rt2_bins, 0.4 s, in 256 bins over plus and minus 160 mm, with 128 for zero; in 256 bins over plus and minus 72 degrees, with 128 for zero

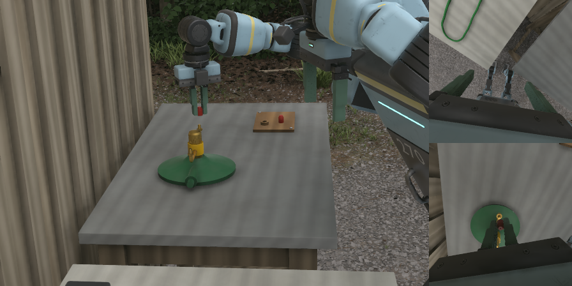R 427 -574 137, -1 0 -100, -100 -4 1, 15. L 360 65 323, 0 0 -100, 0 -100 0, 110. Base. Camera 854 1164 693, -24 -91 -34, -96 27 -4

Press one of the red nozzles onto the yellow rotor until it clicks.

0 131 129 124 128 128 128 255 128 128 128 128 128 128 0 128 128 128
